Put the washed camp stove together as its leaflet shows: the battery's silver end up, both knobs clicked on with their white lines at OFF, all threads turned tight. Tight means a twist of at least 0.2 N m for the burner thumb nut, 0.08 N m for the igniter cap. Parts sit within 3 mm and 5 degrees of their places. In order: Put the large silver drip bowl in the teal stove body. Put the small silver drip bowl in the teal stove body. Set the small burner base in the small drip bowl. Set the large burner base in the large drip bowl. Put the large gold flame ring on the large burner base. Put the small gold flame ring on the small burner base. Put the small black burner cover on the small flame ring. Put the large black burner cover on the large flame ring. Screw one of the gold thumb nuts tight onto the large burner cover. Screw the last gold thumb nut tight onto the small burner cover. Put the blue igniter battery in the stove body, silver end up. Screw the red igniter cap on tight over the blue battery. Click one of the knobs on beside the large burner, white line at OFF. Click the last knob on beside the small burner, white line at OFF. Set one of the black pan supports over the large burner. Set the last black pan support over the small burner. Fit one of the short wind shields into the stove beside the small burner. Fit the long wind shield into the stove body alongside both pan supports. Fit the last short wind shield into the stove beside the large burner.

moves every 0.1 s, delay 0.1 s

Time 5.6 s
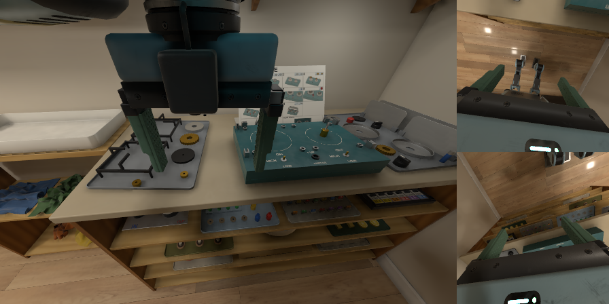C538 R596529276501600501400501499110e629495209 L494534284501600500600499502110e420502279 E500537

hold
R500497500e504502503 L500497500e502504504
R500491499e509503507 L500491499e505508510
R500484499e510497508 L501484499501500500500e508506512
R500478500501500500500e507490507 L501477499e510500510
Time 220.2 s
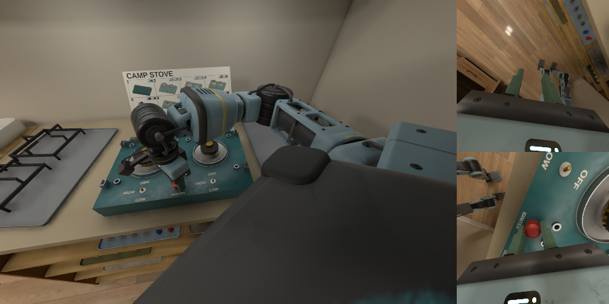C547 R461603311499600501432498573030e529557347 L395567215500600500569500572038e389538143 E454546

R500499501499558500500
R500499501499559500500
R500499501499559500500
R500499501499559500500
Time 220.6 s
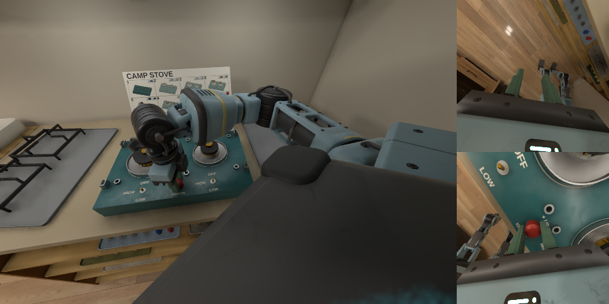C547 R461603311499600501514499599030e529558347 L395568215500600500569500572038e389538143 E454546

R500499501499559500500
R500499501499558500500
R500499501499559500500e500501500
R500499501499559500500
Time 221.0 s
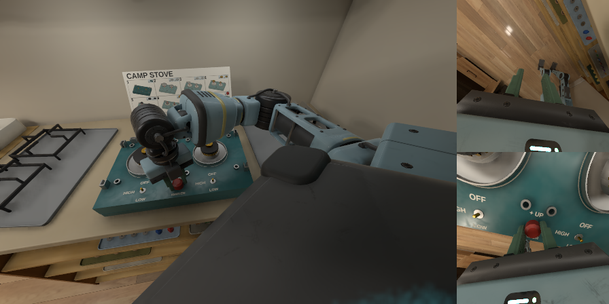C547 R461603311499600502585500552030e529560347 L395568215500600500569500572038e389538143 E454546

R500499501499559500500
R500499501500559500500
R500499501500558500500
R500499501500545500500
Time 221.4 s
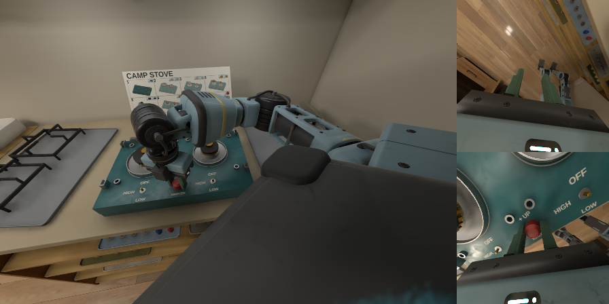C547 R461603311500600501594501466030e529561346 L395567215500600500569500572038e389538143 E454546

R500499501500522500500
hold
hold
R499499501500500500510
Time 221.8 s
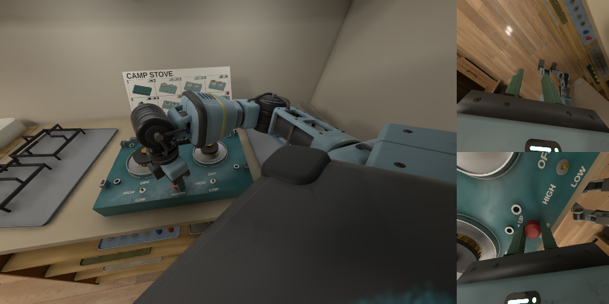C547 R461603311500600501572501431030e529562346 L395567215500600500569500572038e389538143 E454546

R499499501500500500509
hold
hold
R501500499500496500500
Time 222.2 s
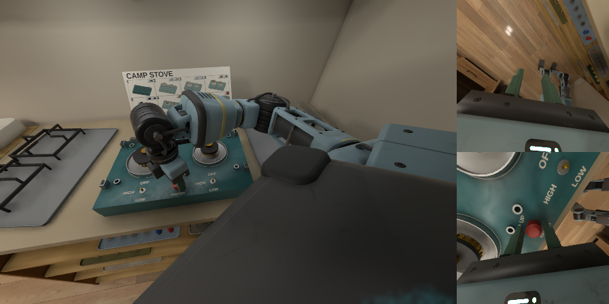C547 R461603311500600501572501431039e529562346 L395567215500600500569500572038e389538143 E454546

R501500499500478500500
R500500500500458500500
R500500500500449500500e501493502
R500500500500448500500
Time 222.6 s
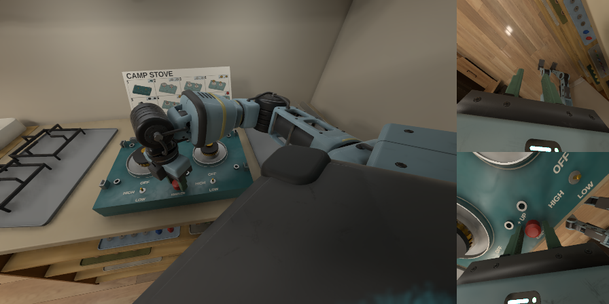C547 R461603311500600501591501458039e529562346 L395567215500600500569500572038e389538143 E454546

R500500500500449501500
R500500500500448501500
R500500500500448500500
R500500500500449500500
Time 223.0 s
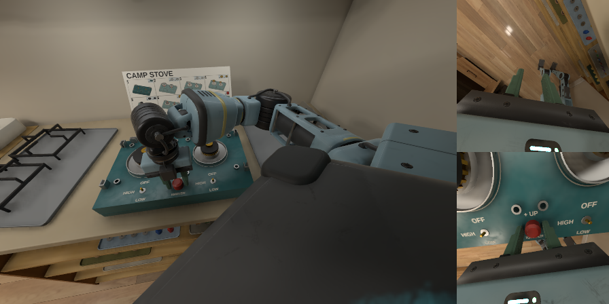C547 R461603311499600501594501535039e529560347 L395567215500600500569500572038e389538143 E454546

R500500500500448500500e501494501
R500500500500451500500
R500499500500463500500
R500500500500478501478
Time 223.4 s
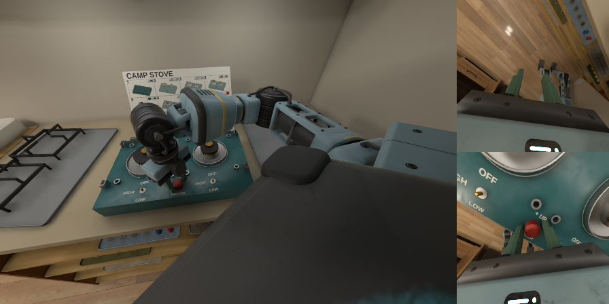C547 R461603311500600501543499590039e529558347 L395567215500600500569500572038e389538143 E454546

R500500500500490501500
R500500500500497500500
hold
R500500501500504500490
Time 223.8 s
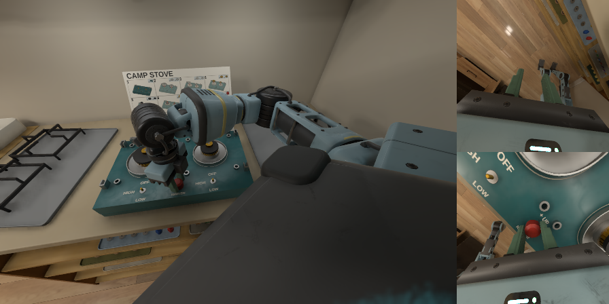C547 R461603311499600501523499597030e529558347 L395567215500600500569500572038e389538143 E454546

R500500501500522500490
R500500501500542500490
R500500501500552499500
R500500501500553499500
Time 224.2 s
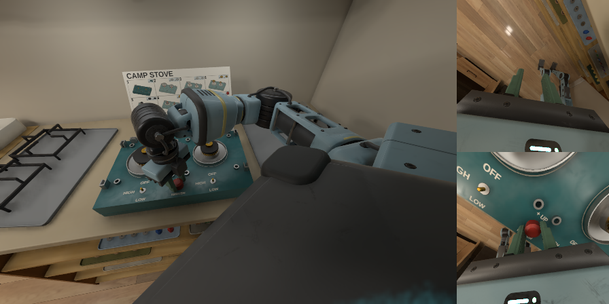C547 R461603311499600501553500585030e529559347 L395567215500600500569500572038e389538143 E454546

R500500501500553500500
R500500501500552500500e500500500
R500500501500553500500
R500500501500549500500
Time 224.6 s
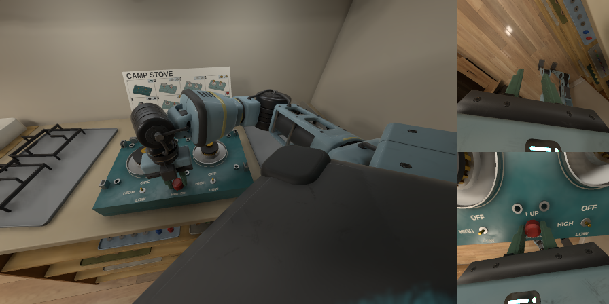C547 R461603311499600501598501521030e529560347 L395567215500600500569500572038e389538143 E454546

R500500501500532500500
hold
hold
hold
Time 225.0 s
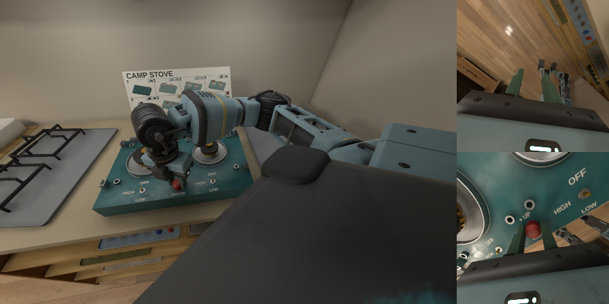C547 R461603311499600501597501476030e529561347 L395567215500600500569500572038e389538143 E454546

R499500499500502500513
hold
R500500500
hold
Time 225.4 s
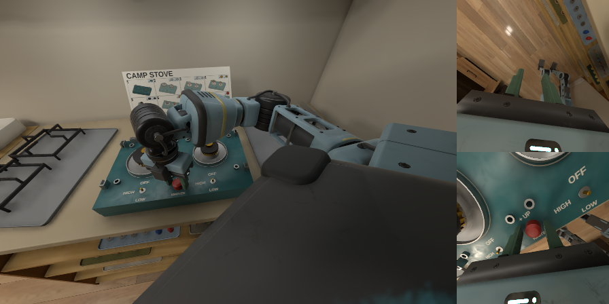C547 R461603311499600501597501474043e529561346 L395567215500600500569500572038e389538143 E454546

hold
hold
R500486500
R501472501500500500482e499478503
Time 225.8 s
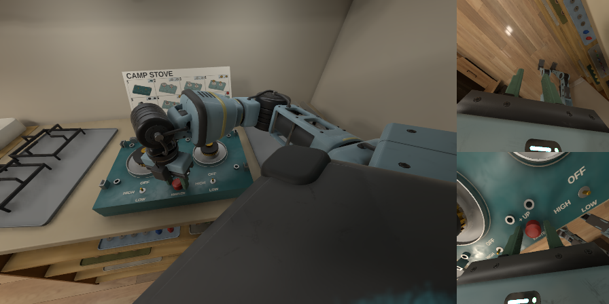C547 R461602311499600501597501474043e529561347 L395567215500600500569500572038e389538143 E454546

R508464506500503500500e509464506
R518465513499507500500e520468507
R530477522499510500500e534484507
R540491529500513499500e547496507
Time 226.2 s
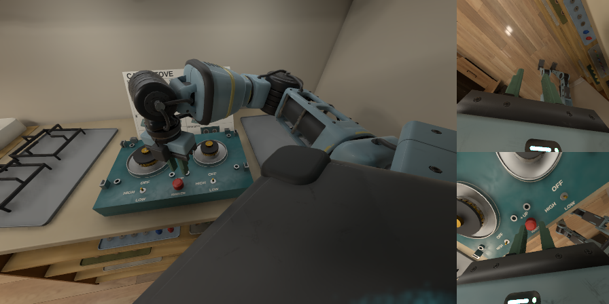C547 R466587316499600501594501467025e533549349 L395567215500600500569500572038e389538143 E454546

R543497532500515500500e553499504
R543500532500516500500e554500500
R543503531500516500500
R542505531499515499500
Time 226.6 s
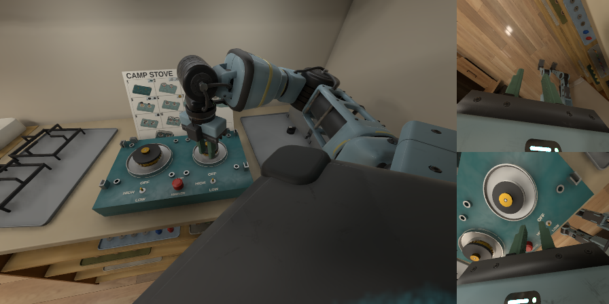C547 R485586330499600501584502446025e555548351 L395567215500600501569500572038e389538143 E454546

R543508532499515499500
R542508532500515500500
R542508532501515500500
R542509532500515500500
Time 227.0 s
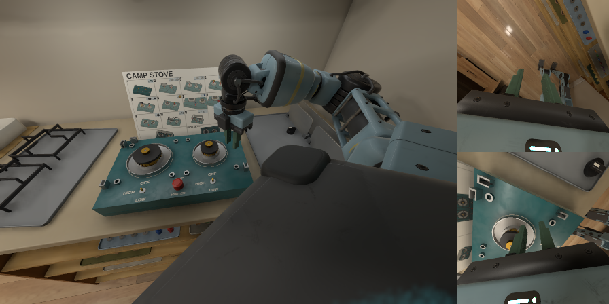C547 R504590344499600501570501428025e578549346 L395568215500600500569500572038e389538143 E454546

R542509531500515500500
R542509532500515500500
R542509532500515499500
R542508532500515499500
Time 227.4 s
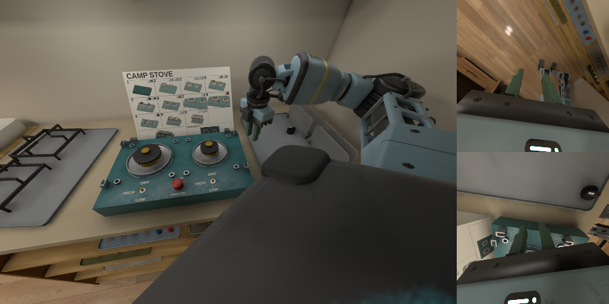C547 R523594359499600500551500414025e596548338 L395567215500600500569500572038e389538143 E454546

R542508532500515500500
R542509532501516500500
R542509532501516500500
R541509532500515500500
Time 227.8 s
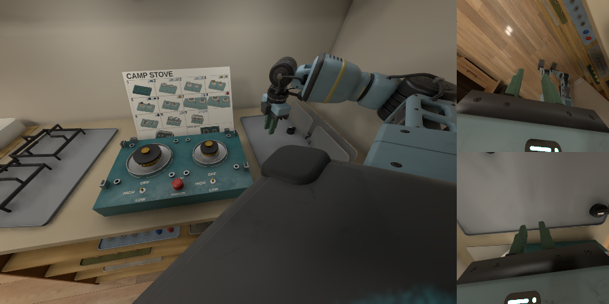C547 R541598373500600500530500404025e606545331 L395567215500600500569500572038e389538143 E454546

R542509533500515500500
R543509533500515500500
R542508532501515500500
R540508531501514500500
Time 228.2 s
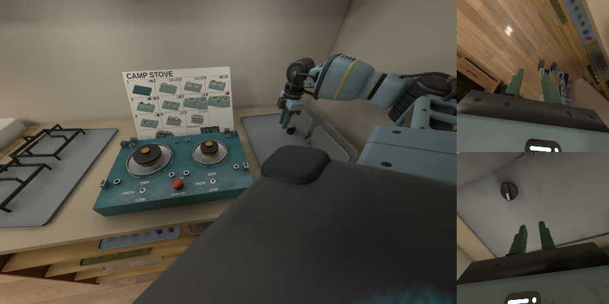C547 R560602388499600500507500400025e609544328 L395567215500600500569500572038e389538143 E454546

R533506525500512500500
R523505518500508499500
R511503509501504499500
hold
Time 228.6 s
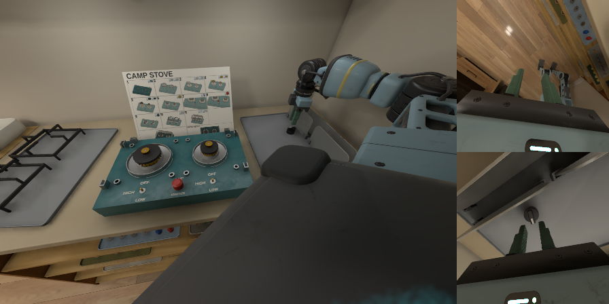C547 R573605397500600500492500400025e608544328 L395567215500600500569500572038e389538143 E454546

R500499500
R499499500500500500500
hold
hold
R500500500
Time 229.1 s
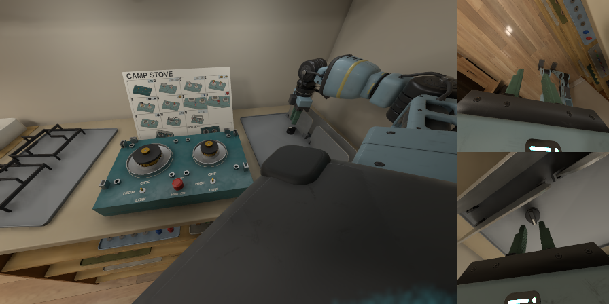C547 R573604397500600500491500400025e608544328 L395568215500600500569500572038e389538143 E454546

hold
R501502500
R502509500500497500500
R504515499500494500500e502503499
R504519499500495500500e502504499
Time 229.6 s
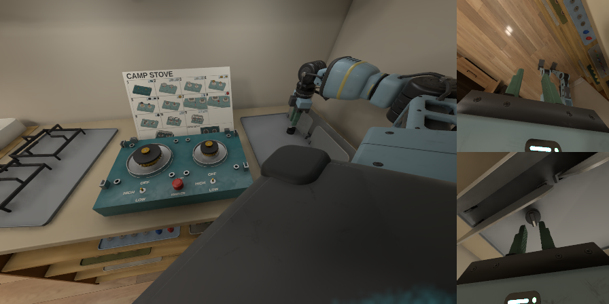C547 R574607397500600500494500400025e609544328 L395567215500600500569500572038e389538143 E454546

R502519500500497500500
R501515500
R500511500
R500506500
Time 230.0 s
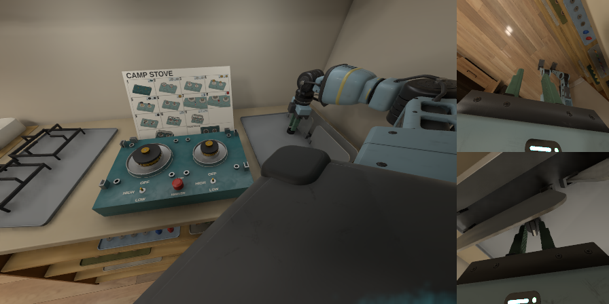C547 R575614397500600500498500400025e609545328 L395567215500600500569500572038e389538143 E454546

hold
hold
R500500500500500500475
hold
hold
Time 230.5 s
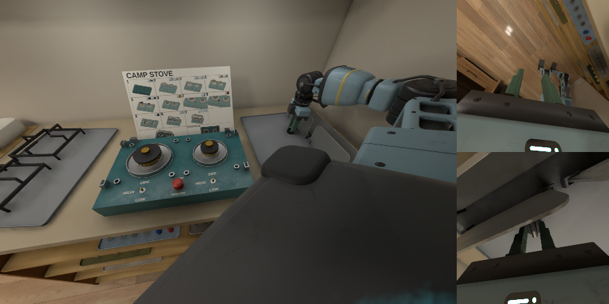C547 R575615397500600500498500400023e608545329 L395567215500600500569500572038e389538143 E454546

hold
hold
hold
R500493500
R498485498500498500500
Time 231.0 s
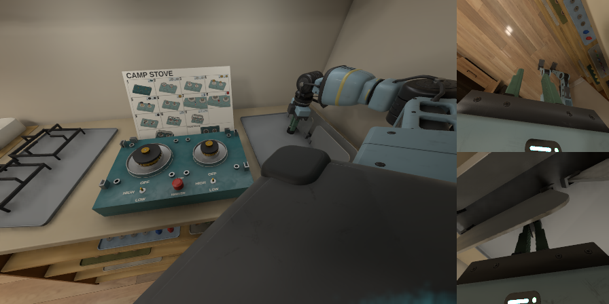C547 R575614397500600500498500400011e608545329 L395567215500600500569500572038e389538143 E454546

R489481490500488500500
R479481482500477500500
R473485476500470500500
R470489473500466500500
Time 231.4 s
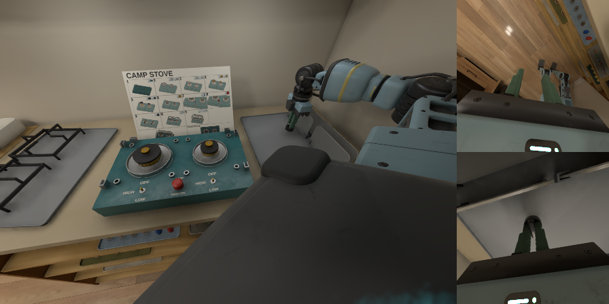C547 R568606392500600500522500402011e610544327 L395567215500600500569500572038e389538143 E454546

R468491472500465501500
R469492473499466501500
R468491473500465500500
R468491474500465500500
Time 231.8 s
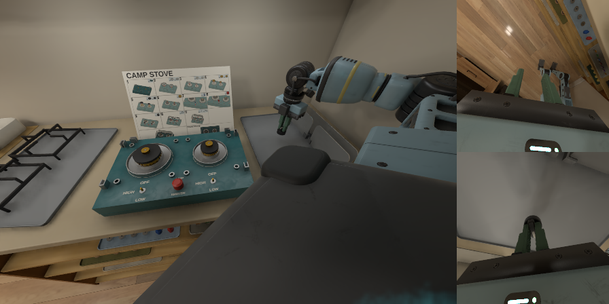C547 R555602380500600500569500427011e611543326 L395567215500600500569500572038e389538143 E454546

R468491474500465500500
R467491474500465500500
R467491475500466500500
R467492475499465500500
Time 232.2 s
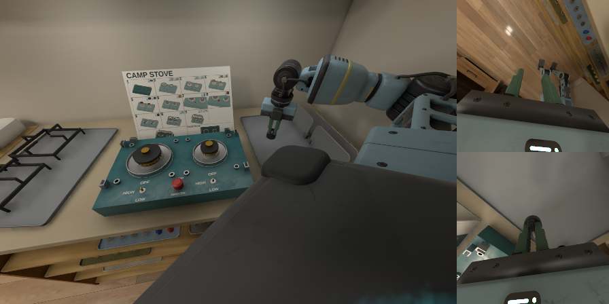C547 R540598368500600501596500473011e608544328 L395567215500600500569500572038e389538143 E454546

R467491476499465501500
R467491477500466501500
R467491477500466500500e479504517
R467491477500465500500e476501517
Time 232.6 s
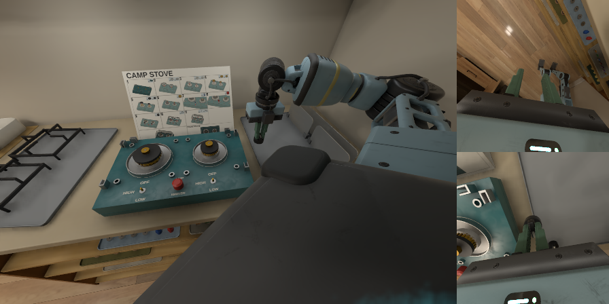C547 R526594357500600500597500526011e601547335 L395567215500600500569500572038e389538143 E454546

R466491477500465501500
R466492477500465500500
R466490478500466500500
R465491478500465501500
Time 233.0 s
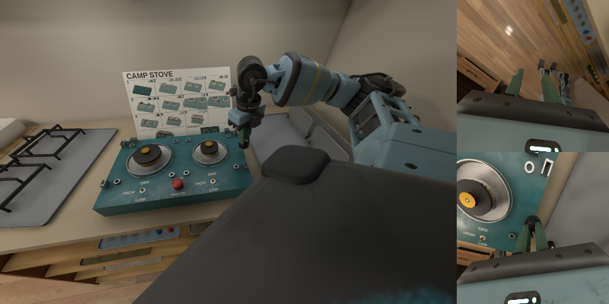C547 R510591347500600501570500572011e589548342 L395568215500600500569500572038e389538143 E454546

R465491479500465501500
R465491479500465500500e461498513
R465492479500466500500
R465494480500466501500
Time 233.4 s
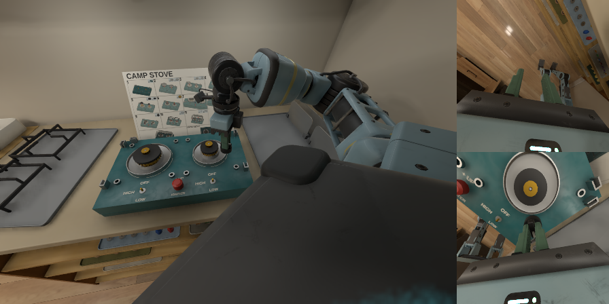C547 R495587337500600501523499597011e572549348 L395567215500600500569500572038e389538143 E454546

R464496481500465501500
R464498481500465500500
R464501481500465500500e459499502
R463504481500465501500e463491500
